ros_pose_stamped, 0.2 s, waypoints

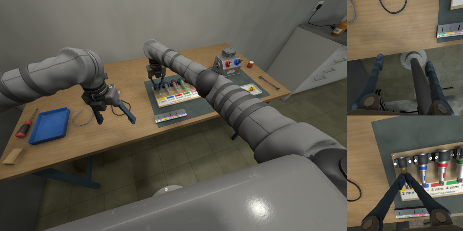R 716 -85 58, 8 0 -100, 8 -100 1, 0. L 440 135 161, 0 0 -100, -25 -97 0, 124. Camera 91 -19 596, 58 -15 -80, -26 -97 0
right_pose: {position: {x: 0.7161, y: -0.0852, z: 0.0576}, orientation: {x: 0.998, y: 0.042, z: 0.038, w: 0.004}}
right_gripper: {position: 0.0001}
left_pose: {position: {x: 0.4402, y: 0.1354, z: 0.1609}, orientation: {x: 0.992, y: -0.124, z: 0.000, w: 0.000}}
left_gripper: {position: 0.1240}

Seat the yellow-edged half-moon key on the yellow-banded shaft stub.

right_pose: {position: {x: 0.7160, y: -0.0854, z: 0.0576}, orientation: {x: 0.998, y: 0.054, z: 0.040, w: -0.005}}
right_gripper: {position: 0.0000}
left_pose: {position: {x: 0.4405, y: 0.1352, z: 0.1608}, orientation: {x: 0.992, y: -0.124, z: 0.000, w: 0.000}}
